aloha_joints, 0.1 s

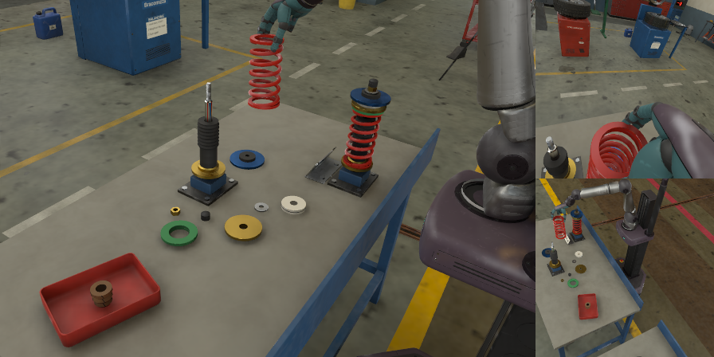R joints -11 22 -31 85 21 34 19, 654 -99 1163, 24 29 -93, 78 -63 0, 72, tips 14 6 124, 24 94 125, 5 92 125, -10 43 56, -22 42 51. Torso joints 695. Base. Camera 65 869 1502, 42 -72 -55, -84 -54 7
[-0.186, 0.384, -0.537, 1.486, 0.369, 0.597, 0.338, 0.75, 0.014, 0.006, 0.124, 0.024, 0.094, 0.125, 0.005, 0.092, 0.125, -0.010, 0.043, 0.056, -0.022, 0.042, 0.051, 0.695, 0.000, 0.000, 0.000]

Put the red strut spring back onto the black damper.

[-0.221, 0.424, -0.537, 1.275, 0.330, 0.752, 0.391, 0.60, 0.019, 0.045, 0.118, 0.022, 0.071, 0.125, 0.006, 0.073, 0.123, -0.011, 0.043, 0.056, -0.022, 0.042, 0.051, 0.695, 0.000, 0.000, 0.000]
